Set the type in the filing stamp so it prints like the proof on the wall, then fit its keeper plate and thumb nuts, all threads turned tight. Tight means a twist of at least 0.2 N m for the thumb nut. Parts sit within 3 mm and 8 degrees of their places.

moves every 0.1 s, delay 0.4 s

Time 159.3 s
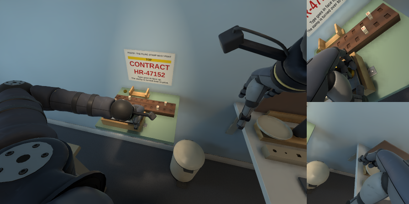C543 R557551303500600500553500585096t515488623i521606624m504606625r487607622l472604602e614513242 L484620345500600500477500403022t517478606i517427608m507456574r490460566l478461560e398557323

L483501503t494500500i500499500
L484501507
L490501508t491497498
hold
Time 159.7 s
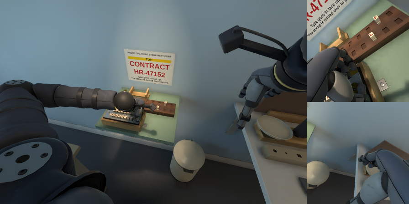C543 R557551303500600500553500585096t515488623i521606624m504606625r487607622l472604602e614513242 L483620356500600500477500403020t521478606i517429607m507456574r490460566l478461560e397556322

Lt496496497
Lt498497498
L499499499t500496498
L496499485
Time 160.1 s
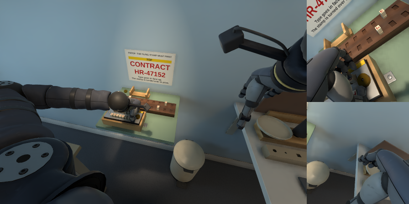C543 R557551303500600500553500585096t515488623i521606624m504606625r487607622l472604602e615513243 L479620357500600500477500403023t516480608i517428607m507456574r490460566l478461560e395554319

L494499471t501497498
L499500476t501499499
L508500490t502501501
L514501495t502502502
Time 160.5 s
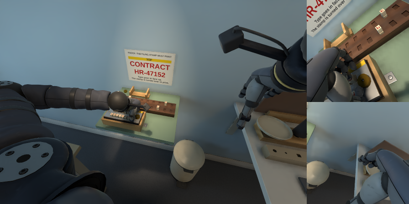C543 R557551303500600500553500585096t515488623i521606624m504606625r487607622l472604602e614513242 L478620356500600500477500403021t513479606i517428607m507456574r490460566l478461560e394554319

L516501492i501505499
L514501486t501502501i501507499e512502512
L511500485i501509498e510501510
L507499505i501512498
